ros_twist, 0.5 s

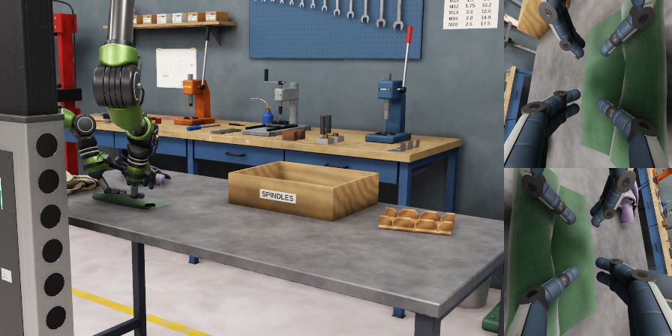R 292 -38 43, 63 42 -66, 72 0 69, 23, tips 0 -21 146, 12 19 146, -12 19 147. L 292 51 42, 62 -43 -66, -72 1 -69, 23, tips 0 20 146, 12 -19 147, -12 -19 147. Base. Camera -1076 -1496 458, 79 59 -17, 60 -80 0

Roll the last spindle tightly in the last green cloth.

right_twist: {linear: {x: 0.000, y: 0.000, z: 0.000}, angular: {x: 0.00, y: 0.00, z: 0.00}}
right_gripper: {position: 0.024}
right_thumb: {thumb_x: 0.000, thumb_y: 0.001, thumb_z: -0.002}
right_index: {index_x: 0.000, index_y: 0.000, index_z: 0.000}
right_middle: {middle_x: 0.000, middle_y: 0.000, middle_z: 0.000}
left_twist: {linear: {x: 0.000, y: 0.000, z: 0.000}, angular: {x: 0.00, y: 0.00, z: 0.00}}
left_gripper: {position: 0.024}
left_thumb: {thumb_x: 0.000, thumb_y: 0.000, thumb_z: 0.000}
left_index: {index_x: 0.000, index_y: 0.000, index_z: 0.000}
left_middle: {middle_x: 0.000, middle_y: 0.000, middle_z: 0.000}
cmd_vel: {linear: {x: 0.000, y: 0.000}, angular: {z: 0.000}}
